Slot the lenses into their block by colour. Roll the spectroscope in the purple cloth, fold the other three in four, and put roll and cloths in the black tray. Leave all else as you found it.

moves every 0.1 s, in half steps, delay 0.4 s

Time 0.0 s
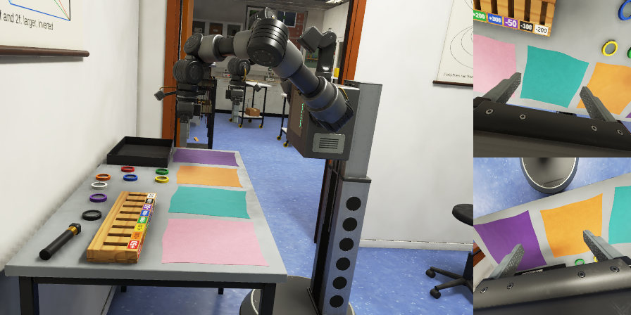C515 R503560644500600500506500400110e526455695 L464565544500600500494500600110e520486520

hold
B500500502
B500500507
B501500515
B501500524
L502500496 B501500531
B501500538
B502500544
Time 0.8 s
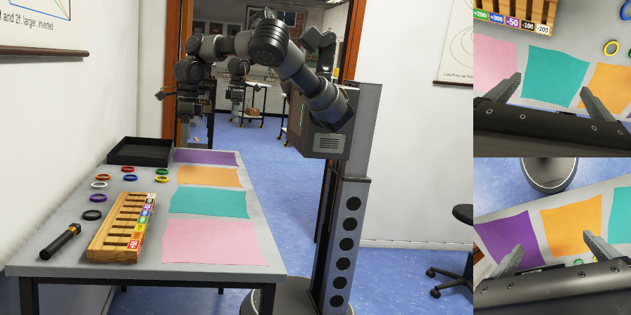C515 R502560643500600500507500400110e526455695 L465565543500600500493500600110e521486519

R501500498 B502500550
R501500498 L501500498 B502500555
B502500561
B503500567
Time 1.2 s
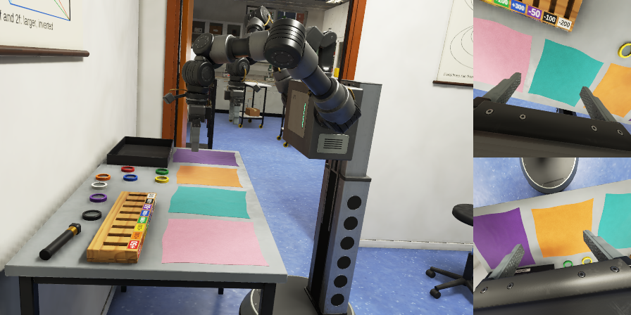C515 R502560633500600500517500401110e520455688 L475565529500600500483500599110e531485512

B503500572
L503500499 B503500575
B503500578
B503500579
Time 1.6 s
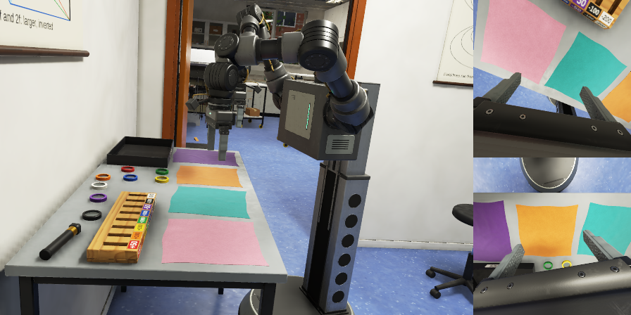C515 R502560615500600500534500406110e511455674 L494565509500600500466500594110e551486503

B503500581
B503500583
B503500584
B503500584
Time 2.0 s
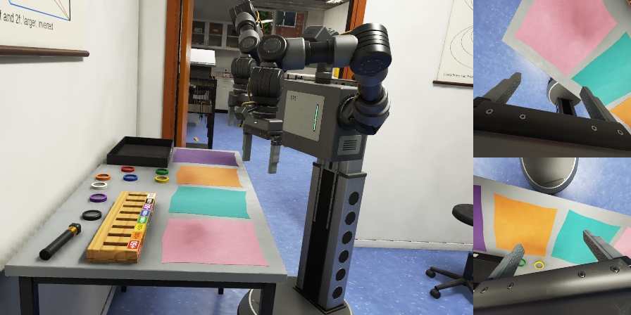C515 R508560593500600500555500416110e503455653 L524566488500600500445500584110e581486495

B503500582
B504500581
B504500578
R500500500 B503500575
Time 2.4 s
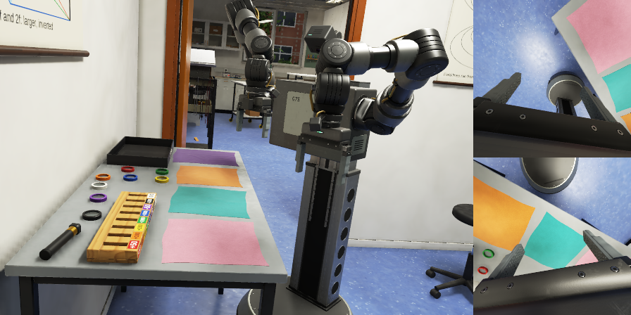C515 R520560572500600500574500432110e500455628 L562566474500600500426500568110e615486495

B502500572
B502500567
L499498502 B503500562
B503500557
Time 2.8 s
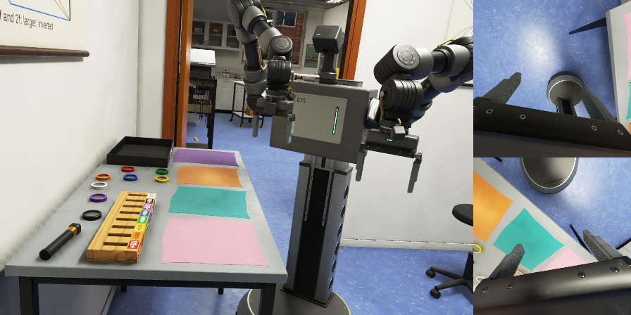C515 R535560554500600500588500452110e503455604 L600566469500600500412500548110e647486502

B502500551
B502500544
B502500538
L497500501 B501500531
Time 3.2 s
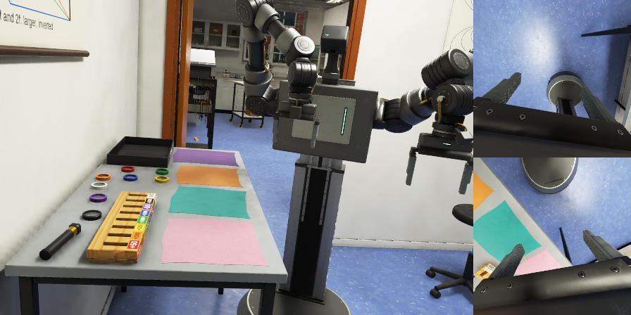C515 R552560543500600500596500471110e510455585 L632565473500600500404500529110e672486515

R497500501 B500500523
B501500515
R496498500 L496498500 B501500508
B502500503
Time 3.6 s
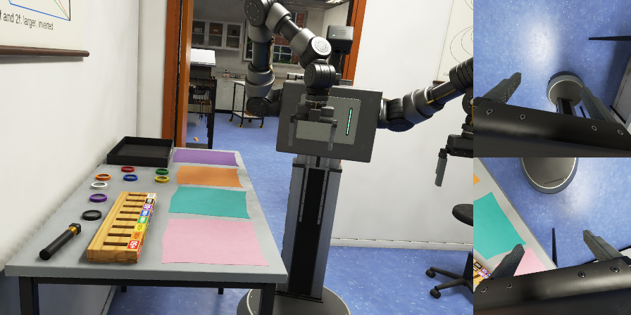C515 R563560538500600500599500483110e517455573 L651565478500600500401500517110e687486526

B508500500
B518500500
B528500500
B536500501
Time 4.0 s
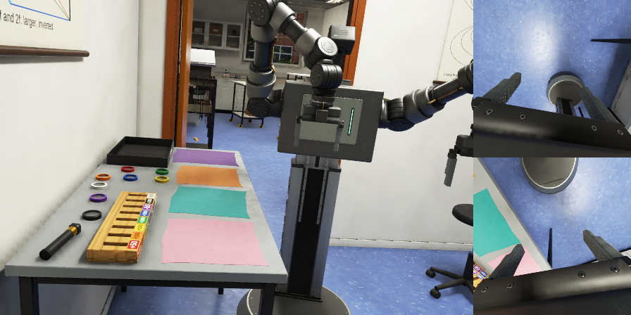C515 R567560536500600500599500487110e520455569 L657565480500600500401500513110e692486531

B545500501
R499502497 B551500501
B557500501
B562500501
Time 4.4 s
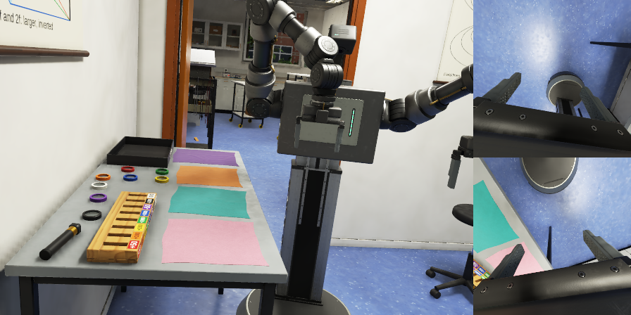C515 R565559528500600500599500487110e519455562 L655565472500600500401500513110e691486524

B566500501
B569500501
B569500501
B569500501
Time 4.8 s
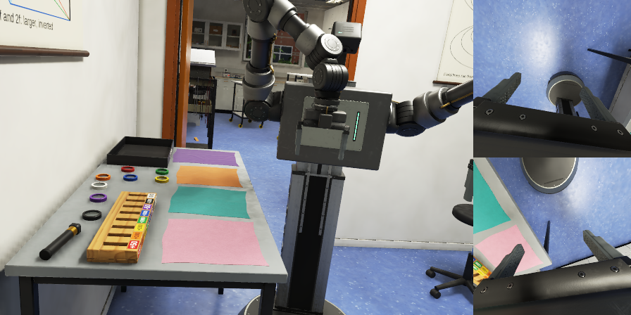C515 R562560505500600500599500487110e516455540 L653565449500600500401500513110e688486502

B566500501
B564500501
B559500501
B554500501
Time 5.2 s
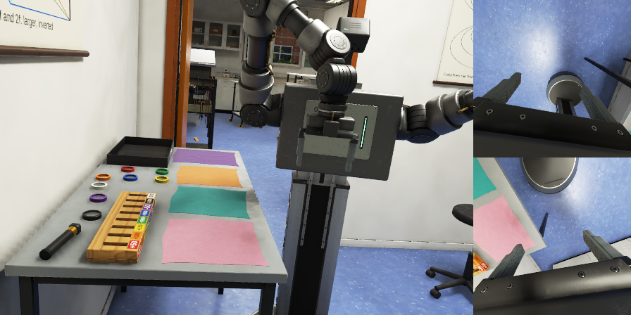C515 R559560474500600500599500487110e513455511 L649566418500600500401500512110e684486473

B547500501
B539500500
B531500500
B522500500
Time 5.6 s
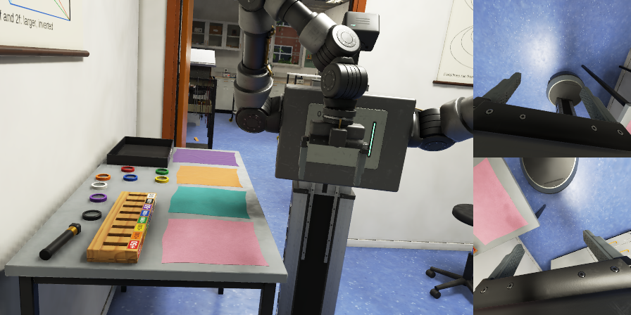C515 R556560447500600500599500488110e509455483 L646566392500600500401500512110e681486446

B512500500
B504500499
B500500494
B500500485
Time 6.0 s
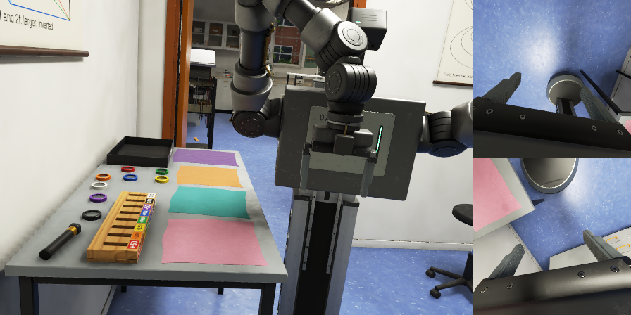C515 R554560431500600500599500488110e507455465 L645566376500600500401500512110e679486428

B501500476
B501500469
L495500496 B501500462
B501500455
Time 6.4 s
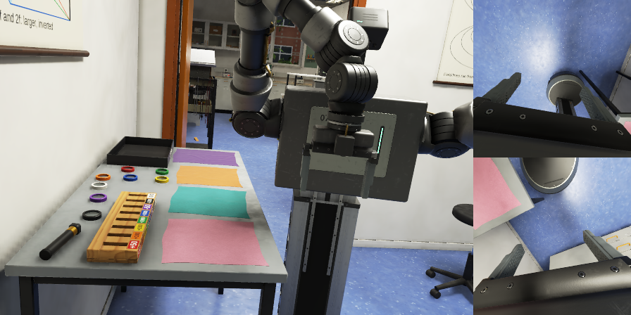C515 R553560430500600500599500487110e507455462 L643565374500600500401500513110e679486425

R498498504 B501500448
B501500442
L496500498 B502500436
B502500432
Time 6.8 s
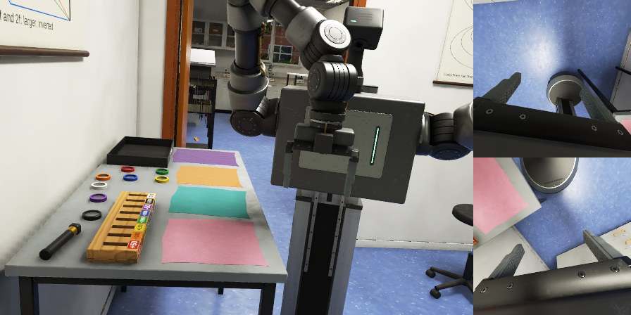C515 R544560433500600500597500477110e502455469 L627566367500600500403500523110e669486416

B502500427
B502500425
B502500421
B502500419
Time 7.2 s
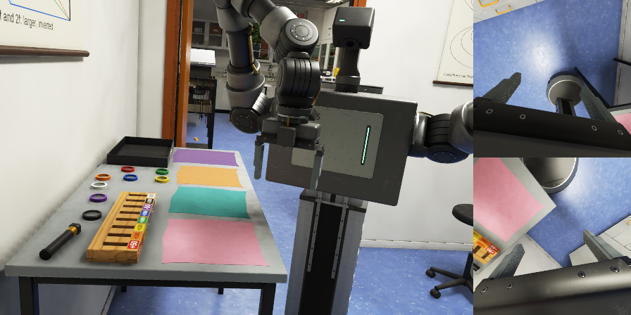C515 R528560440500600500592500460110e493455483 L598565361500600500408500540110e649486402

R499500502 L499500502 B502500418
B502500416
B502500418
B502500418
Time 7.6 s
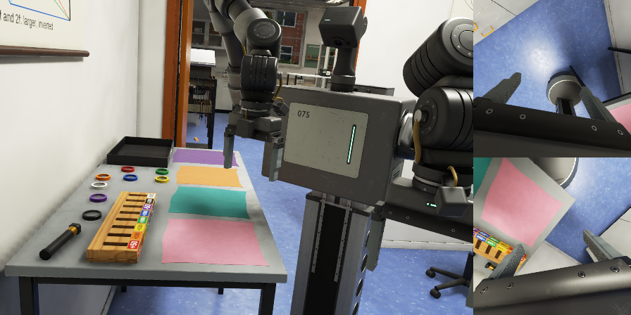C515 R510560454500600500580500440110e486455503 L560565360500600500420500560110e619486388

B502500420
B502500423
B502500428
B502500431
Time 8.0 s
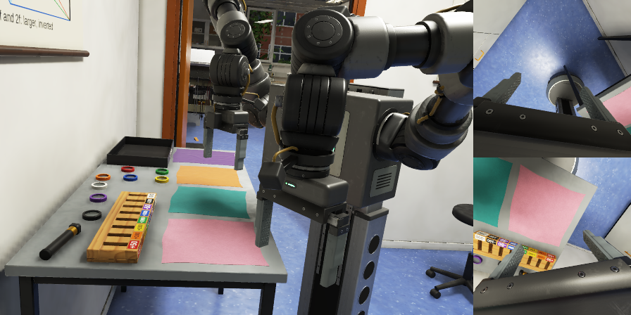C515 R494560473500600500562500422110e484455526 L520566370500600500438500578110e584486382

B502500436
B502500441
B501500448
B501500455
